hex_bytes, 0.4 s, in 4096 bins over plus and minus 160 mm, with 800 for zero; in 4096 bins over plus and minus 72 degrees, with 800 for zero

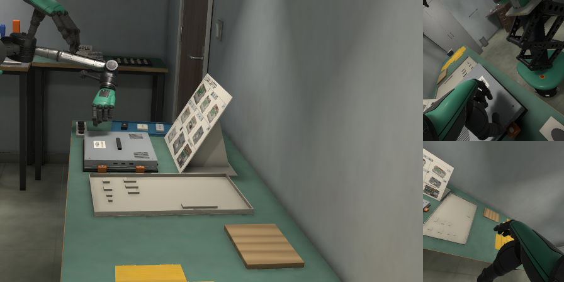R -373 216 1495, 0 100 0, 100 0 -6, 96, tips 15 -12 123, 21 106 124, 4 106 125, -13 107 122, -28 104 102. L -365 589 2147, -2 100 -4, 6 4 100, 18, tips 17 -24 106, 17 -70 108, 6 -43 74, -10 -40 66, -21 -39 60. Base. Camera 658, 2 27 96, 100 -8 0

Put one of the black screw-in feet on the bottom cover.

800800800800800800000800800800800800800800800800800800800800800800A61B0F8057E57CF3F9CE0800800800800800800800800800800800800800800800800800800
